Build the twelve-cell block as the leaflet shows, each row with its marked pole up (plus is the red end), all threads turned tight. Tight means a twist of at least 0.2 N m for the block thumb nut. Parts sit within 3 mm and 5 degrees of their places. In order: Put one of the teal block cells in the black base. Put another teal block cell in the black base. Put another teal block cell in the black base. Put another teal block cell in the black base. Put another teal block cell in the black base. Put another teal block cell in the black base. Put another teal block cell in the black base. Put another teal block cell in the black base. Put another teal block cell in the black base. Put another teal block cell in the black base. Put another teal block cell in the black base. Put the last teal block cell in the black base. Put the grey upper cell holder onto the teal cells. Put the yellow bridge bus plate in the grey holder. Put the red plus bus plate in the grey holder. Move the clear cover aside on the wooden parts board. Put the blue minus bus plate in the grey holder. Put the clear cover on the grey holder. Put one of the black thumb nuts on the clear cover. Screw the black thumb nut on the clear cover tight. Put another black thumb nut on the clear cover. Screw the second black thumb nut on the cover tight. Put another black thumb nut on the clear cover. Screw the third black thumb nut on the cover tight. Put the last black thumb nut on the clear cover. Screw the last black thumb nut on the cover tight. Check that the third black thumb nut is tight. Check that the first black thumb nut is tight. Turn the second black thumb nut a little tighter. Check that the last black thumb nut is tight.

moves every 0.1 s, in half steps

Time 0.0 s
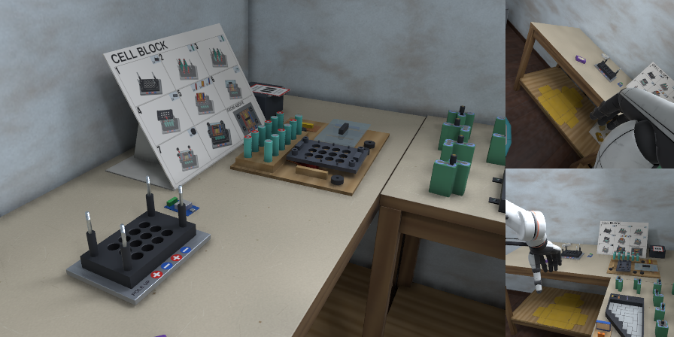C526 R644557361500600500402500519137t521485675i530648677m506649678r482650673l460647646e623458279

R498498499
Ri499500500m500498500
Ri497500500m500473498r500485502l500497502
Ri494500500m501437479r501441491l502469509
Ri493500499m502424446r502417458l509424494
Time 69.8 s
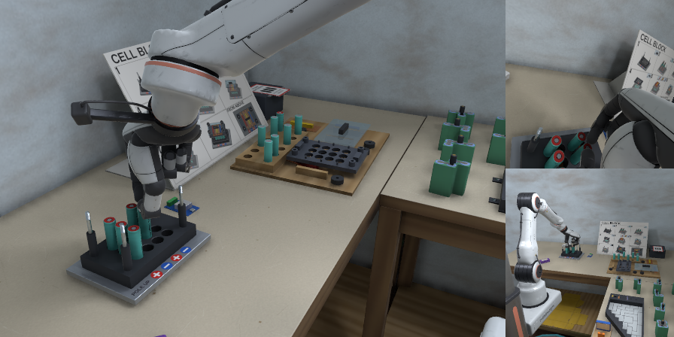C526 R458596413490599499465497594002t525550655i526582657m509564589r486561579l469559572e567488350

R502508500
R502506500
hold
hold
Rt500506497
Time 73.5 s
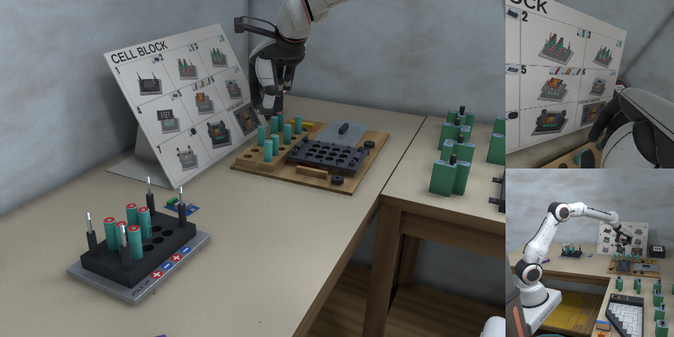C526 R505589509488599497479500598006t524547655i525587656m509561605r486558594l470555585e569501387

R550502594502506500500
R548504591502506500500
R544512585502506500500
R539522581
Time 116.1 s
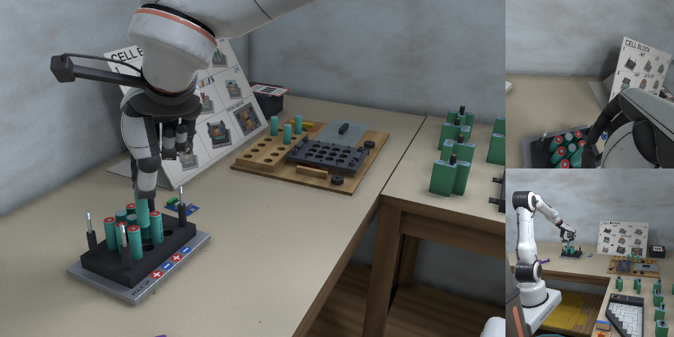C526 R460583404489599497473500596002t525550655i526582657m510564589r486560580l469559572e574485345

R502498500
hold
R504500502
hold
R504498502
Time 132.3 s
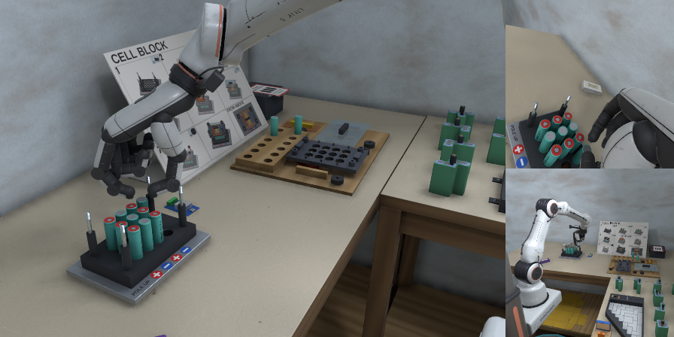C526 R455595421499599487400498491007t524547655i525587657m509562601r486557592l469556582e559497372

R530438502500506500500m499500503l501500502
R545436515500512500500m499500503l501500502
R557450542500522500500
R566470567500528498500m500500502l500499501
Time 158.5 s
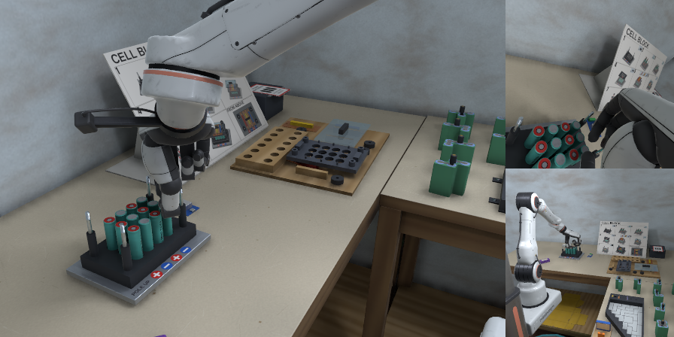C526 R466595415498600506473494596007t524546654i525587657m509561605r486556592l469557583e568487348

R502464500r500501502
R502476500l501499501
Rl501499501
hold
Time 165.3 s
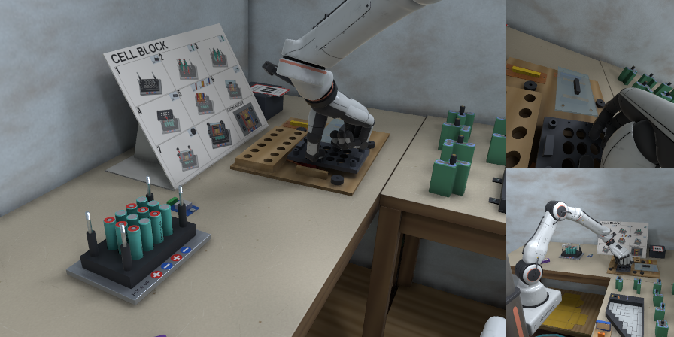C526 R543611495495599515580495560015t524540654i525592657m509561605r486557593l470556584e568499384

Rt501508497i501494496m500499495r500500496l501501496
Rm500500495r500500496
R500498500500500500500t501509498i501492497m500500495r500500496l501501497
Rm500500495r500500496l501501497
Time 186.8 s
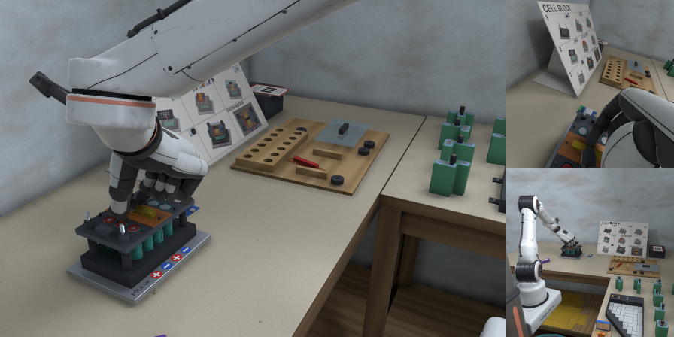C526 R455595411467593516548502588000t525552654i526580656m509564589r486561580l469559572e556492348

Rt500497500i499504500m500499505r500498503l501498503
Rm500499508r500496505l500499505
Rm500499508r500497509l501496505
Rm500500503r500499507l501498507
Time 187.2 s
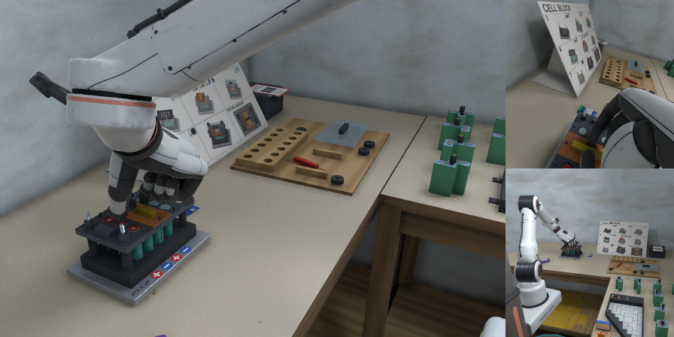C526 R455595411467593516548502588003t525549654i525585657m509562596r486558585l469557577e556492348

Rm500498506r500500506l500500504
Rm500498506l500501504
Rr500500503l501500502
R502496500m500501503r500500503l501500502
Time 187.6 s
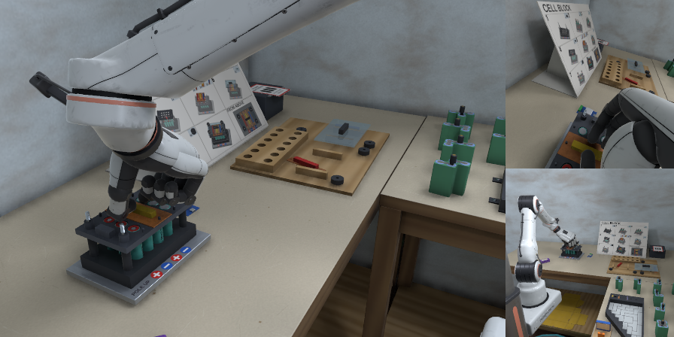C526 R455595411467593516548502588003t525549654i525585657m509560602r486558592l469556583e556492348

R502484500l501499502
R506468504m500501502
R523466522m500501502
R541474543498504498500
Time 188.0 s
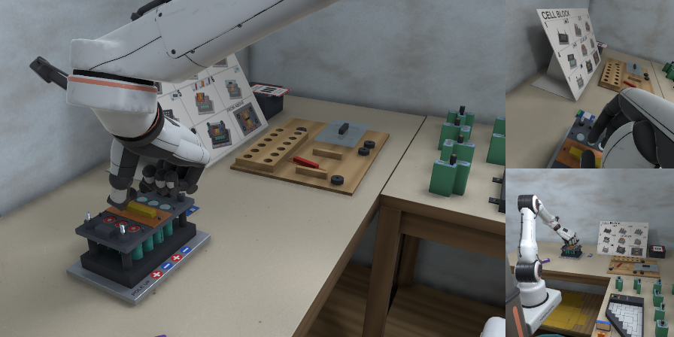C526 R457590412467593516548502587003t525549654i525585657m509561604r486557594l470555584e558491348

R558486562496506496500
R567498573496506494500
R573504579498508494500
R575508581499508492500
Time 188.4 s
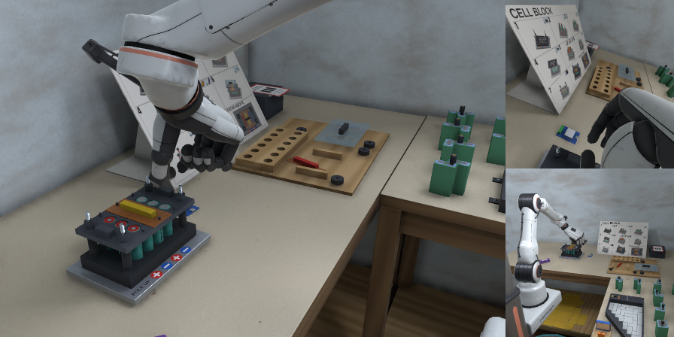C526 R469589426471595515552502585004t525549654i525585657m509562605r486557594l470555584e564489351

R573510577499508492500
R575508579498508494500
R573508579498508494500
R573508577498510494500
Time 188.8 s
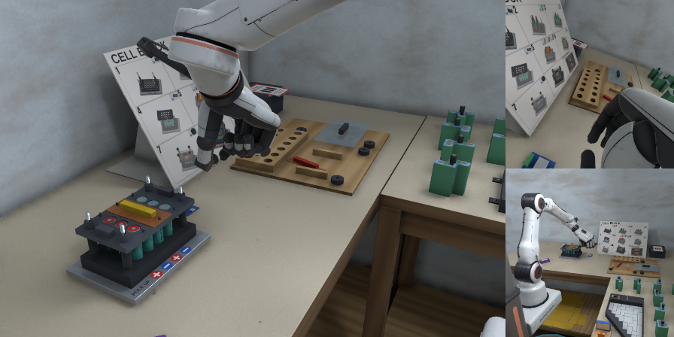C526 R487592445477596514557502582004t525549654i525585657m509562605r486558594l470555584e567489356

R573510577498510494500
R573510579499508492500
R573510579497508492500
R573508579496508494500
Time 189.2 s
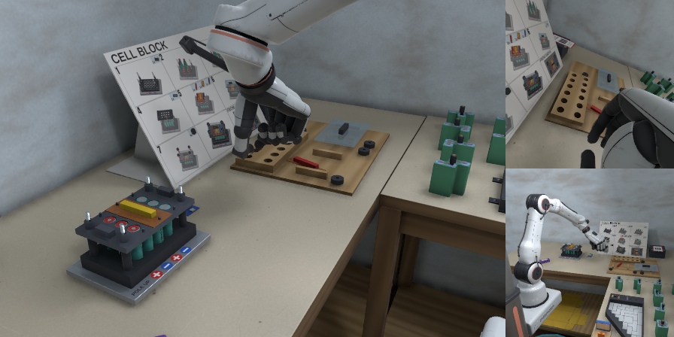C526 R503594462483598511562502579004t525549654i525585657m509562605r486558594l470555584e568490362

R573508579498508494500
R573510579498508494500
R573514579498510494500
R571520577498508494500
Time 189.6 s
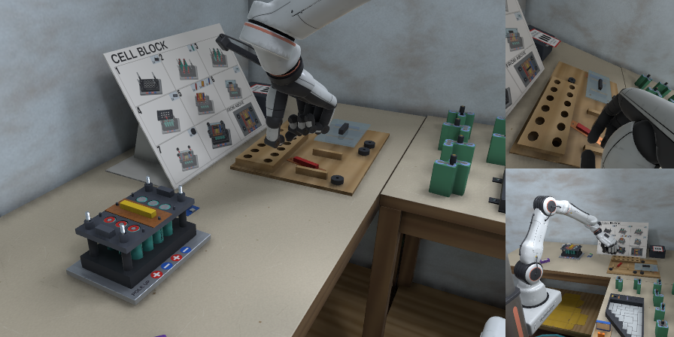C526 R519597480487599509566502575004t525549654i525585657m509562605r486558594l470555584e568493371

R561536568498506494500
R550550556500506494500
R530554534
R513546513502502498500
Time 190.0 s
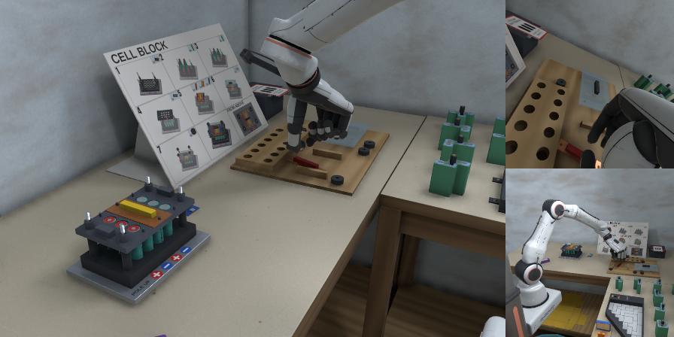C526 R530607492491599507569501572004t525549654i525585657m509562605r486558594l470555584e567498381

R502524500
R500508498
hold
hold
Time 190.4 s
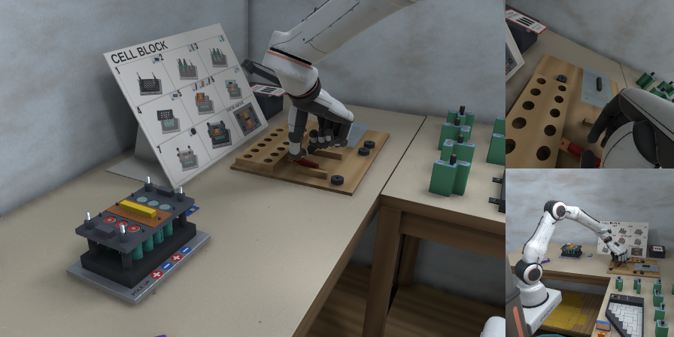C526 R531610493491599508570500572004t525549654i525585657m509562605r486558594l470555584e566499382

hold
hold
R500498498
R498498496
hold
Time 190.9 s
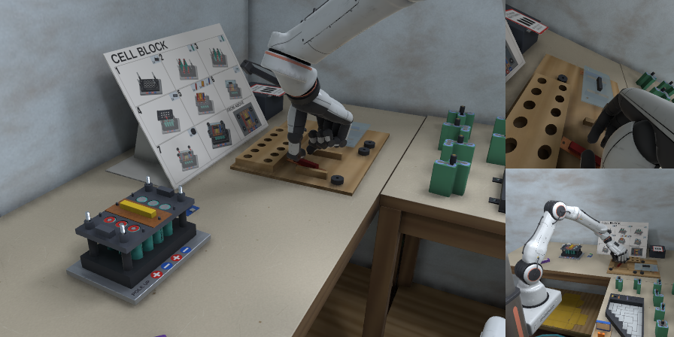C526 R530611492491599508569500572004t525549654i525585657m509562605r486558594l470555584e566499382

hold
hold
R502504498
R500512498500502500500
R500516498
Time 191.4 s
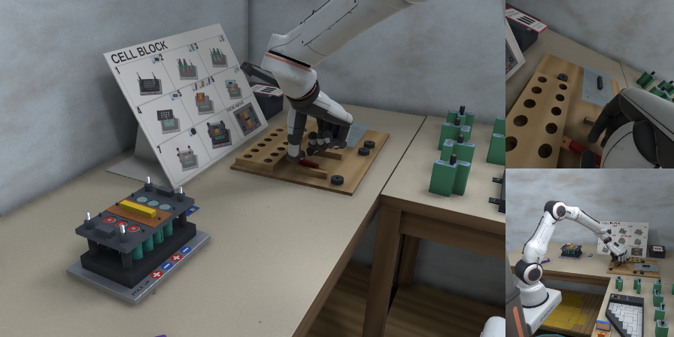C526 R530611492491599508570500572004t525549654i525585657m509562605r486558594l470555584e566500383

R500514498
R502508498
hold
hold
Rt499503500i500497500
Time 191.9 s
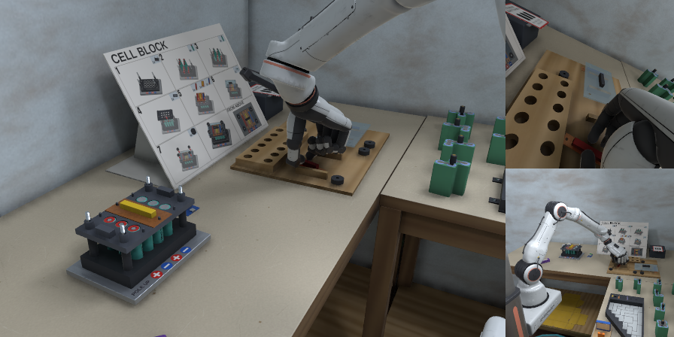C526 R530614492492599508570500571003t525549654i525585657m509562605r486558594l470555584e565501384

Rt500505500i501495500
Ri501495500
Rt500503500i501495500
Rt500498500i500498500
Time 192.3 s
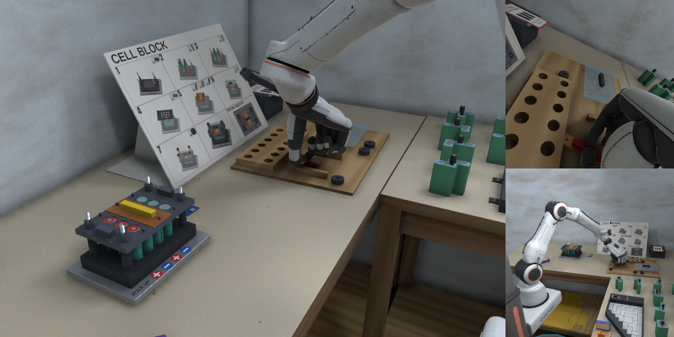C526 R530614492492599508570500571000t525553655i526580657m509562605r486558594l470555584e565501384

Rt500500499i500498498m500500499r500500499
Rt500503498i500496497m500500496r500500496l500501497
Rt501506498i501495497m500499495l501500496
Rm500500495r500500496l501501496
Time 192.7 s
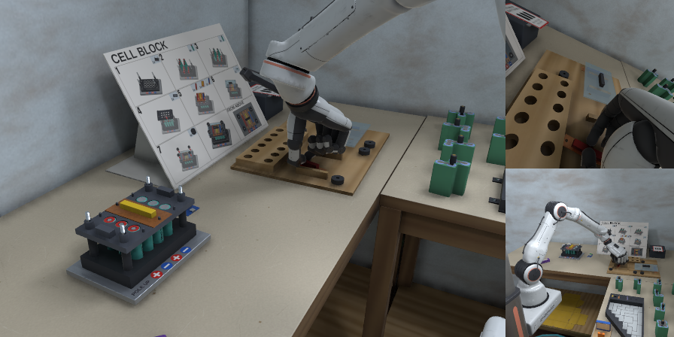C526 R530614492492599508570500571000t524552654i526579656m509562602r486557591l470556582e565501384

Rm500500495r500500496l501501496
Ri501494497m500500496r500500496
Rm500500496r500501496l500501497
Rm500500496r500501496l500501497
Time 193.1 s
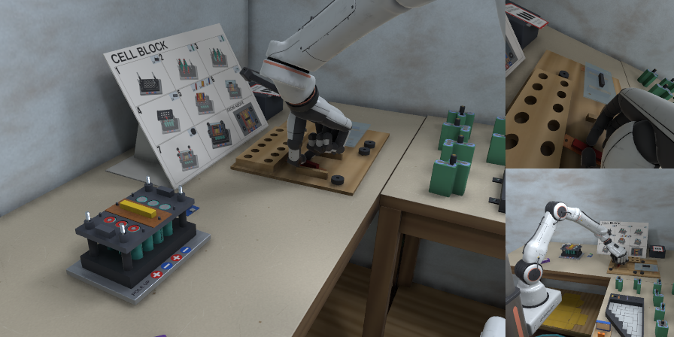C526 R530614492492599508570500571000t525552655i526579657m509562596r486558586l470557577e565501383

R500496500t501506497m500500496r499501496l500501497
R500480498m500500496r499501496l500501497
R498462496
R485452481m500502498r500502498l500501498
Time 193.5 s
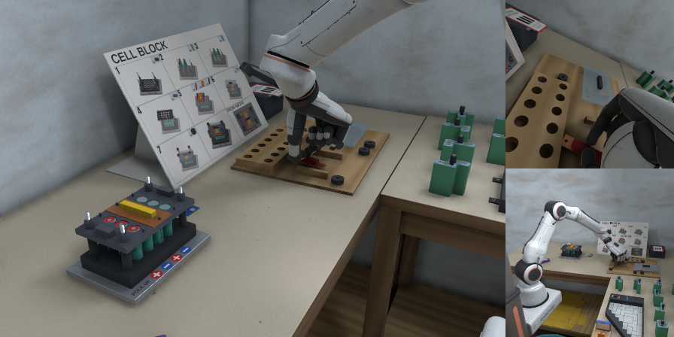C526 R530610492491599508570500571000t525552655i526579657m509562591r486559581l469559574e566499382

R468454464500498500500
R450458442500494500500
R437464426500494500500m500501499r500501499
R430468417500494500500
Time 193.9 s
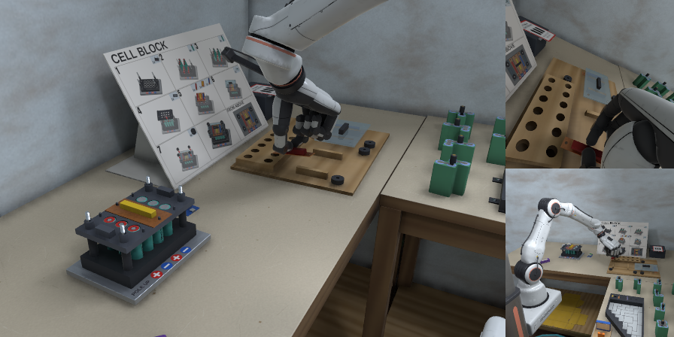C526 R521602483491599508568500573000t525552655i526579657m509564590r486560580l469559573e566495374

R430474417498494500500
R429474417498494500500
R429476417498494500500
R427476417498494502500
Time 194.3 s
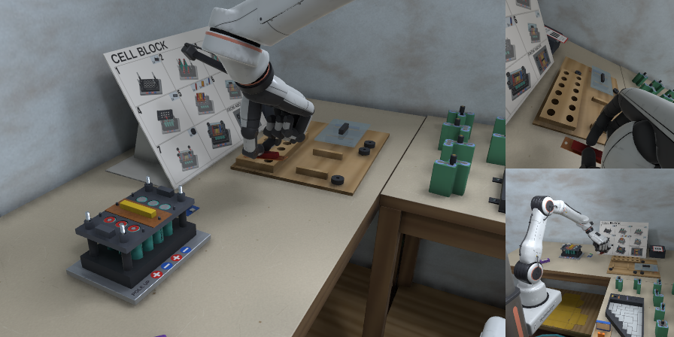C526 R506596465491599509565499576000t525552655i526579657m509564589r486561580l469559572e563492365

R429476417498492502500
R429474417498492500500
R429474419498494500500
R427476419498494502500
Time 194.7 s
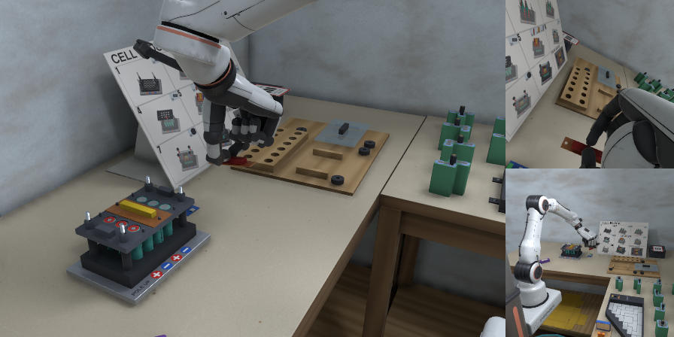C526 R488590445491599509561499579000t525552655i526579657m509564589r486561580l469559572e561492359

R427476419498494502500
R427476417498494502500
R429476417498494502500
R429476419498492500500
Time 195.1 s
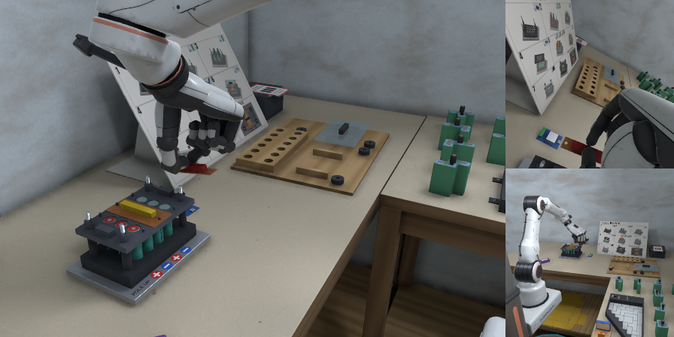C526 R472585427490599508558499581000t525552655i526579657m509564589r486561580l469559572e556493354

R429476421498492500500
R427484419496494502500
R431496419498494502500
R444518436498494502500
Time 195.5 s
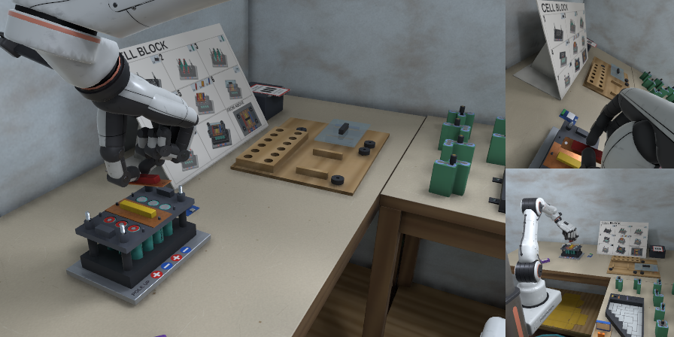C526 R457582409490599507554499584000t525552655i526579657m509564589r486561580l469559572e548497350

R461538455498496502500
R482548477
R494544494
R502526500
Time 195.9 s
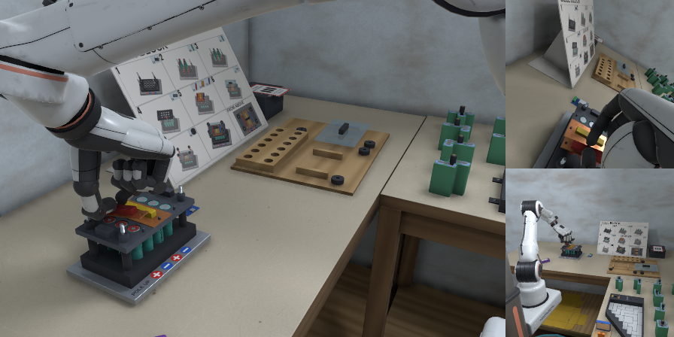C526 R451591402490599507553499585000t525552655i526579657m509564589r486561580l469559572e542500349

hold
hold
Ri501495498
R502498502
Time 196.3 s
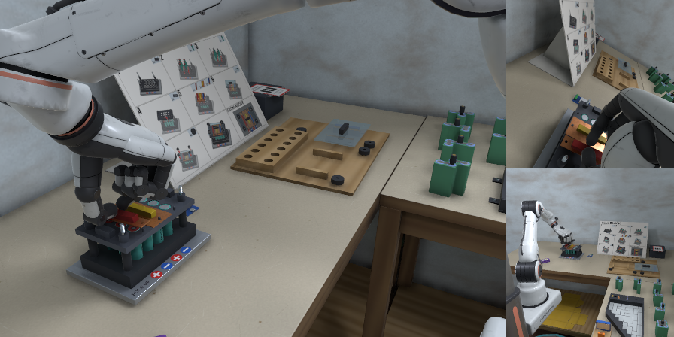C526 R451593402490599506553500585000t525552655i526579657m509564589r486561580l469559572e542500349

hold
R502498502
R504498504
hold
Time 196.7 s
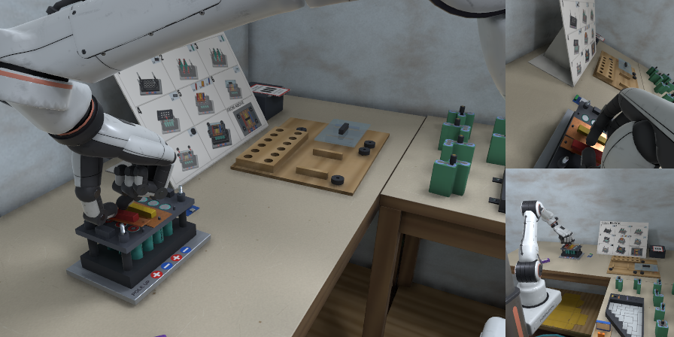C526 R451593403490599506553500585000t525552655i526580657m509564589r486561580l469559572e542500349

hold
hold
R502500500
R504502500500504500500
R504504498500506500500
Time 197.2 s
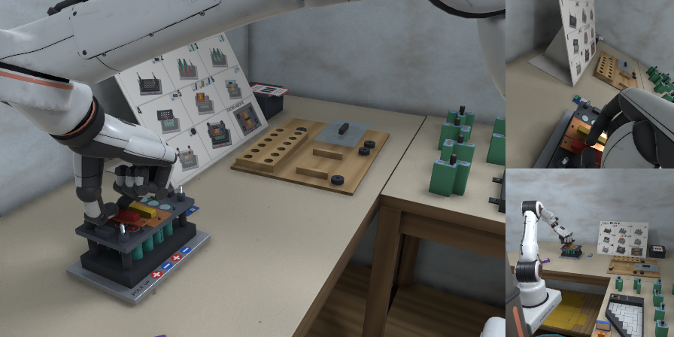C526 R451593403490599506554500584000t525552654i526580657m509564589r486561580l469559572e542500349

hold
R502504500
R502506502
R504508500
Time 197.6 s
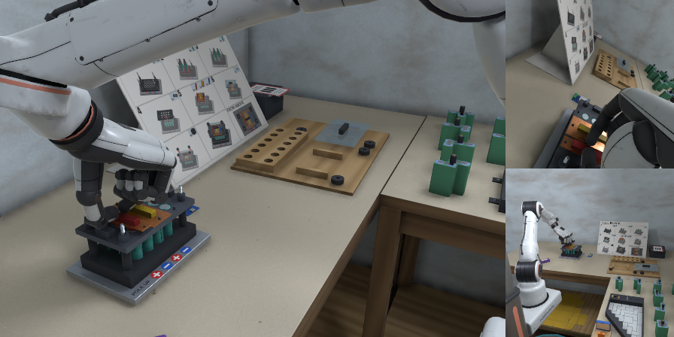C526 R451595403490599507555500584000t525552654i526580657m509564589r486561580l469559572e541501349

R504504500
hold
hold
Rt500504498i500496498
Rt500501500i500499500
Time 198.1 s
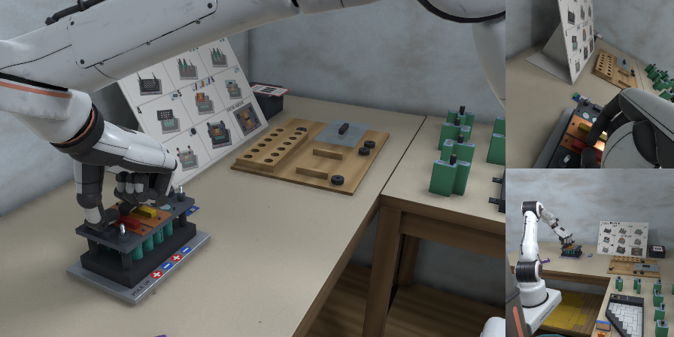C526 R451595403490599507555500584000t525552654i526579657m509564589r486561580l469559572e541501349

Rt500499500i500501500
Rt500498500i500502500
Rt500497500i500503500
Rt500497500i499505500m500499503r500499502l500499502
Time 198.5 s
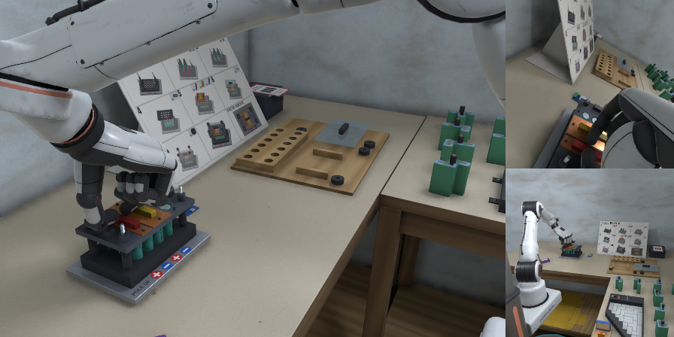C526 R451595403490599507555500584001t524551655i526581657m509564589r486561580l469559572e541501349

Rt500499500m500498507l501497503
Rr500499502l501498503
Ri500502500r500499503
Rl500500502
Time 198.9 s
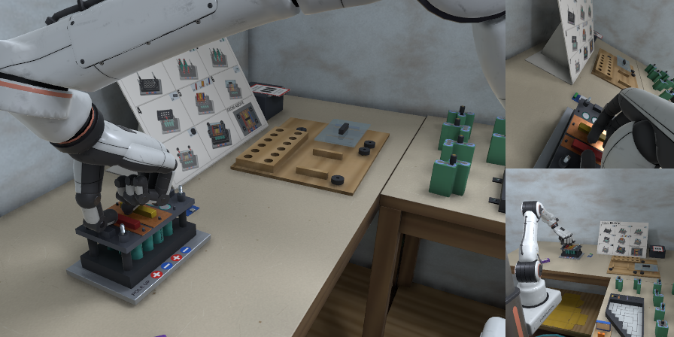C526 R451595403490599507555500584003t524549655i525585657m509562596r486559582l469557575e541501349

Rr500500502
Rr500500501
R502494500
R504478502
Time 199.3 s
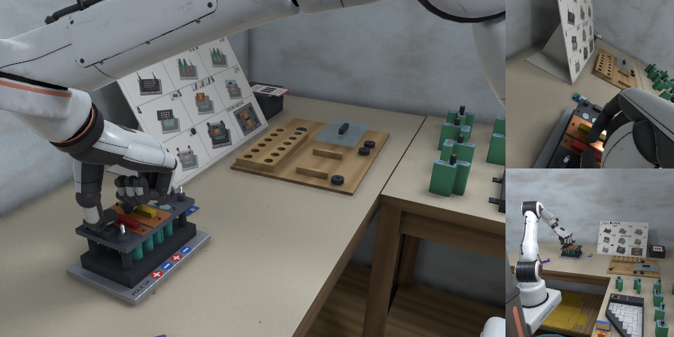C526 R451595403490599507555500584004t524549655i526586657m509562596r486559585l469557577e541501349

R511464511500496500500m500500502r500499502l501500502
R530464534500488500500i500499500m500500505r500500503
R548476557498478498500m500500507r499501505l500500502
R565486577498472496500m500500503r499501504l500500502
